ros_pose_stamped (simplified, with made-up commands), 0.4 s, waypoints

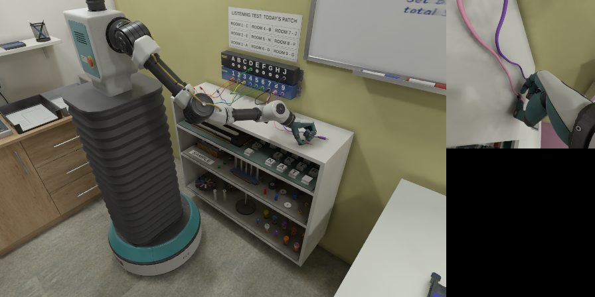R 434 -705 860, -4 -59 -81, 99 -15 6, 7, tips 16 31 106, 18 63 108, 6 43 74, -10 40 66, -21 39 59. Base. Camera -526 -1111 1549, 59 56 -58, 67 -74 -3
pose: {position: {x: 0.4344, y: -0.7047, z: 0.8597}, orientation: {x: 0.728, y: 0.611, z: -0.216, w: 0.223}}
gripper: {position: 0.0073}
thumb: {thumb_x: 0.0162, thumb_y: 0.0310, thumb_z: 0.1056}
index: {index_x: 0.0177, index_y: 0.0635, index_z: 0.1077}
middle: {middle_x: 0.0059, middle_y: 0.0432, middle_z: 0.0744}
ring: {ring_x: -0.0096, ring_y: 0.0403, ring_z: 0.0660}
little: {little_x: -0.0212, little_y: 0.0392, little_z: 0.0594}
base: {forward: 0.0000, left: 0.0000, turn_left: 0.000}

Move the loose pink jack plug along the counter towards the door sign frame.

pose: {position: {x: 0.4335, y: -0.7049, z: 0.8553}, orientation: {x: 0.729, y: 0.611, z: -0.216, w: 0.222}}
gripper: {position: 0.0006}
thumb: {thumb_x: 0.0172, thumb_y: 0.0348, thumb_z: 0.1066}
index: {index_x: 0.0180, index_y: 0.0558, index_z: 0.1078}
middle: {middle_x: 0.0059, middle_y: 0.0431, middle_z: 0.0740}
ring: {ring_x: -0.0096, ring_y: 0.0404, ring_z: 0.0658}
little: {little_x: -0.0206, little_y: 0.0393, little_z: 0.0592}
